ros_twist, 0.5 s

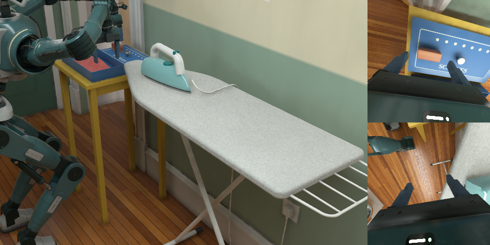R 319 -296 168, 1 1 -100, 100 0 1, 85. L 603 167 92, 9 -1 -100, -1 -100 1, 100. Base. Camera -471 -1943 809, 52 72 -46, 81 -58 0

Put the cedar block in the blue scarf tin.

right_twist: {linear: {x: -0.006, y: -0.009, z: 0.004}, angular: {x: 0.00, y: 0.01, z: 0.00}}
right_gripper: {position: 0.088}
left_twist: {linear: {x: 0.005, y: -0.001, z: 0.000}, angular: {x: 0.01, y: -0.01, z: -0.06}}
left_gripper: {position: 0.100}
cmd_vel: {linear: {x: 0.000, y: 0.000}, angular: {z: 0.000}}
